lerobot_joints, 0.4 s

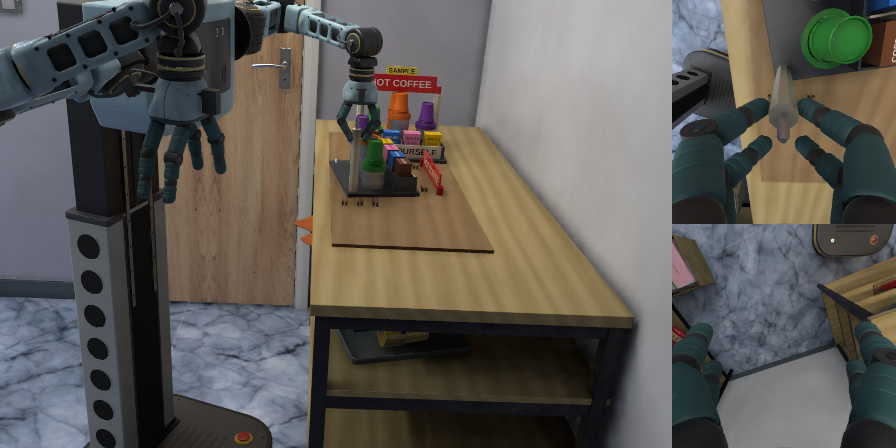R joints -49 80 75 124 99 -115 -63, 319 -411 308, 0 0 -100, 0 100 0, 112, tips 19 -66 131, 19 66 131, -19 66 131, -19 -66 131. L joints 80 106 -86 134 -92 84 50, 306 390 173, 0 0 -100, 93 37 0, 20, tips 19 18 131, 19 -19 131, -19 -18 131, -19 18 131. Torso joints 778. Base. Camera 800 -1176 619, -30 87 -39, 94 35 6
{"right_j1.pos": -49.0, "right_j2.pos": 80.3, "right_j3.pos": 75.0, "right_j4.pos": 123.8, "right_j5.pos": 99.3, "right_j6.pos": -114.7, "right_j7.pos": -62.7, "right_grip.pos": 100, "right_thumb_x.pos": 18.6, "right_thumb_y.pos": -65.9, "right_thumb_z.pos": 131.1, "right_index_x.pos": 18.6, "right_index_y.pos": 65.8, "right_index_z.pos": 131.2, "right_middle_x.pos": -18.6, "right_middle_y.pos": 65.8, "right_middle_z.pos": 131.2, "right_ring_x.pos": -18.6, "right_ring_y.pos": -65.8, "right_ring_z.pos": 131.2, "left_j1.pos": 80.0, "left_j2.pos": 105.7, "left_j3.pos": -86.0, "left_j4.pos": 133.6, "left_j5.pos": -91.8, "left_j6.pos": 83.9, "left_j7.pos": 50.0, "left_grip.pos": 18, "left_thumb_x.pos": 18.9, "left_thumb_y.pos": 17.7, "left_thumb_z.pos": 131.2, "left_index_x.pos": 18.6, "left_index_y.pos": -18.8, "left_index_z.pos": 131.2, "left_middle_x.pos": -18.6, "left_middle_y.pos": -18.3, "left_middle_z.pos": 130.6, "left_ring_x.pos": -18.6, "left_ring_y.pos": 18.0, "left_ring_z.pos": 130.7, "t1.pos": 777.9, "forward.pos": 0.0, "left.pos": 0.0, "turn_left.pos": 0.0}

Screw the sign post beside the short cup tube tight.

{"right_j1.pos": -49.0, "right_j2.pos": 80.3, "right_j3.pos": 75.0, "right_j4.pos": 123.8, "right_j5.pos": 99.3, "right_j6.pos": -114.7, "right_j7.pos": -62.8, "right_grip.pos": 100, "right_thumb_x.pos": 18.6, "right_thumb_y.pos": -65.8, "right_thumb_z.pos": 131.2, "right_index_x.pos": 18.6, "right_index_y.pos": 65.7, "right_index_z.pos": 131.2, "right_middle_x.pos": -18.6, "right_middle_y.pos": 65.7, "right_middle_z.pos": 131.2, "right_ring_x.pos": -18.6, "right_ring_y.pos": -65.7, "right_ring_z.pos": 131.2, "left_j1.pos": 80.1, "left_j2.pos": 105.7, "left_j3.pos": -86.0, "left_j4.pos": 133.6, "left_j5.pos": -91.8, "left_j6.pos": 83.9, "left_j7.pos": 49.9, "left_grip.pos": 20, "left_thumb_x.pos": 18.9, "left_thumb_y.pos": 18.7, "left_thumb_z.pos": 131.2, "left_index_x.pos": 18.6, "left_index_y.pos": -19.5, "left_index_z.pos": 130.8, "left_middle_x.pos": -18.6, "left_middle_y.pos": -11.9, "left_middle_z.pos": 130.6, "left_ring_x.pos": -18.6, "left_ring_y.pos": 11.6, "left_ring_z.pos": 130.7, "t1.pos": 777.9, "forward.pos": 0.0, "left.pos": 0.0, "turn_left.pos": 0.0}
